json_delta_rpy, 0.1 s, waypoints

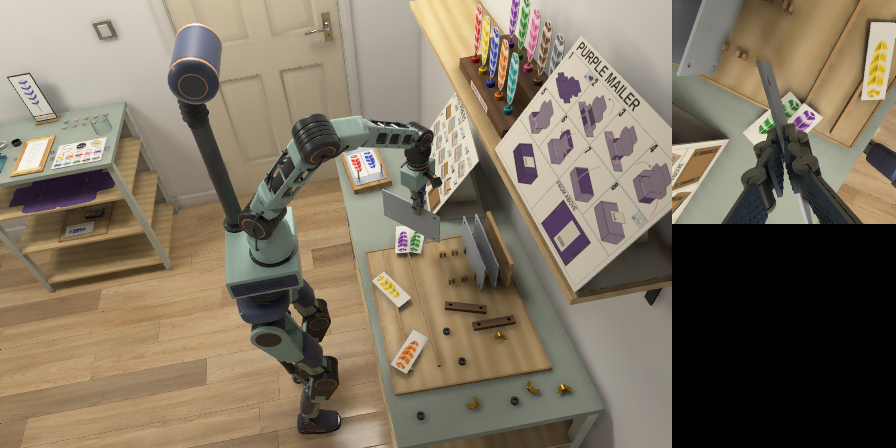R 491 55 210, 1 -1 -100, -75 -66 1, 3. Base. Camera 222 -1045 1399, 0 68 -73, 98 -14 -12

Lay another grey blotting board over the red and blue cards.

{"arm": {"position": {"x": -29.6, "y": 86.1, "z": 0.4}, "rotation": {"roll": -2.5, "pitch": -7.0, "yaw": 24.5}, "grip": 0.00}, "base": {"forward": 0.3, "left": -0.1, "turn_left": 0.0}}
